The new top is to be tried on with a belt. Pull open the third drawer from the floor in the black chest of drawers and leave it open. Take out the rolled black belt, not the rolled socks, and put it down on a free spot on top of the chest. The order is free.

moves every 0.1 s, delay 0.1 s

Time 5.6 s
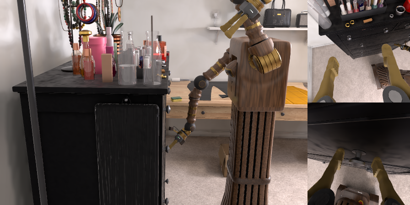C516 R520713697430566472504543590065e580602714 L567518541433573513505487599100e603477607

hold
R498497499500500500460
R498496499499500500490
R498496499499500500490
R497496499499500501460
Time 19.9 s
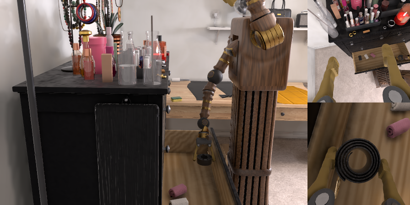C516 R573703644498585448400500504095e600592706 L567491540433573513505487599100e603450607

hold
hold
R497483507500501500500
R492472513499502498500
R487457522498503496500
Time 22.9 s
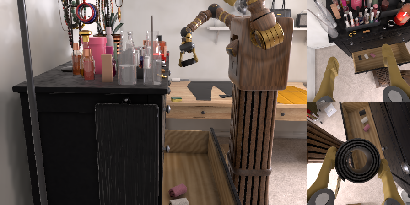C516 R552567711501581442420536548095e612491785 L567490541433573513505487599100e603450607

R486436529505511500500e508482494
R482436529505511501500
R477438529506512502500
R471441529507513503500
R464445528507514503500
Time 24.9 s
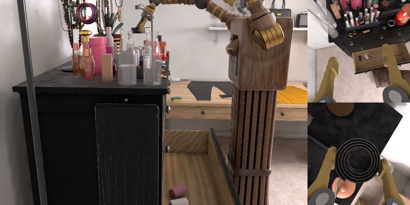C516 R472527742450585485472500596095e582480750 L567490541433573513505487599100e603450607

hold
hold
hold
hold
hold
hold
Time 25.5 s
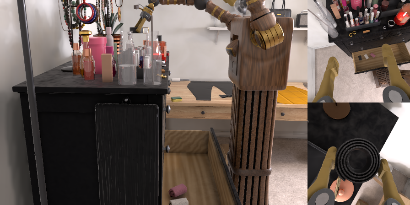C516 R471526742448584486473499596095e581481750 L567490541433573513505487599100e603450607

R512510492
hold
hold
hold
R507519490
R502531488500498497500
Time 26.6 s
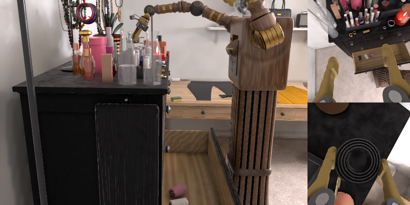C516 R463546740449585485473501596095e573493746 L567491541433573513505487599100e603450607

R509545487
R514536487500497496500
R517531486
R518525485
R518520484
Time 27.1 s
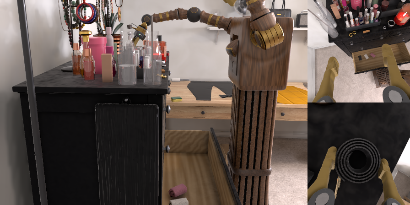C516 R460557741449585485473501596095e570500745 L567490541433573513505487599100e603450607

R519517484
R520517484
hold
hold
hold
R519513485500497497500
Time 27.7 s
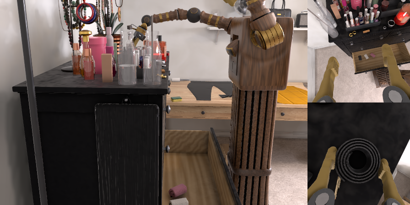C516 R460557740449585486473500596095e570500745 L567491541433573513505487599100e603450607

hold
hold
hold
R519513485500497497500
hold
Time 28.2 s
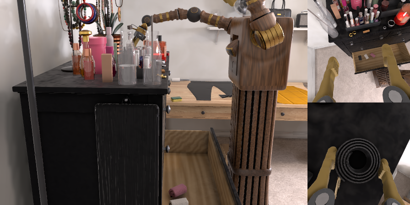C516 R461557740448584486473500596095e570499745 L567491541433573513505487599100e603450607

hold
R518513486
hold
R517513486500497497510
R518514485
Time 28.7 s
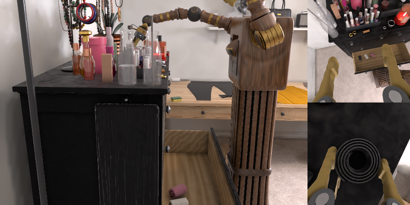C516 R461557740448584486474500596095e571498746 L567490541433573513505487599100e603450607

hold
hold
R518511486500496495500
R520506487500496494500
R523495489
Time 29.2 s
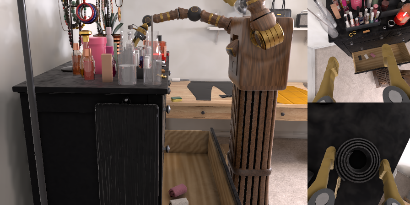C516 R461556740448584485473500596100e571498746 L567490541433573513505487599100e603450607

R527482490500497495500
R530468492500498497500
R533459493
R533458494
R530464493501497496500
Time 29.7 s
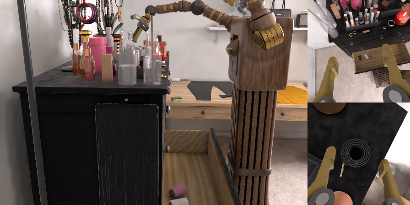C516 R467536743447584486474500597100e578486749 L567490541433573513505487599100e603450607

R524478492
R518493491
hold
hold
hold
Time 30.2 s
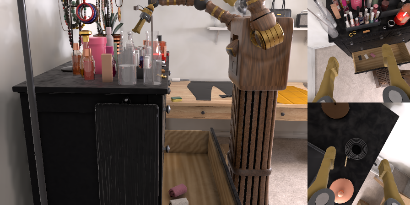C516 R470528743448584486473500596100e581481749 L567491541433573513505487599100e603450607

hold
hold
hold
hold
hold
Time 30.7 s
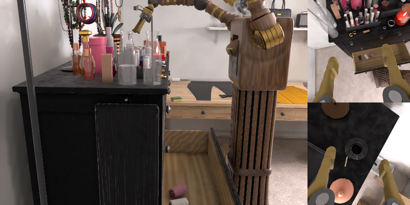C516 R470528743448584486473500596100e581481749 L567490541433573513505487599100e603450607

hold
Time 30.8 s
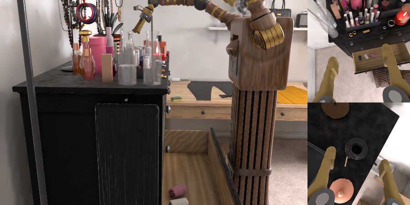C516 R470528743448584486473500596100e581481749 L567490541433573513505487599100e603450607

hold
hold
hold
hold
hold
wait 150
done
